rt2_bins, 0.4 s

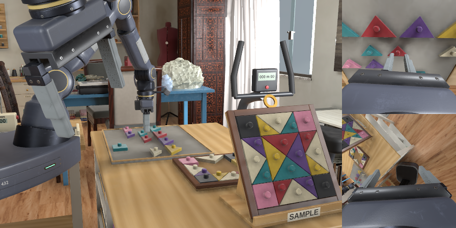R 603 -236 1125, 0 39 -92, 4 -92 -39, 110. L 136 605 864, 0 0 -100, 63 -77 0, 28. Base. Camera 919 -591 1197, -48 86 -19, 87 49 -1

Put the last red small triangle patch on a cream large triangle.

0 128 128 128 128 128 128 0 126 130 126 128 128 128 190 128 128 128
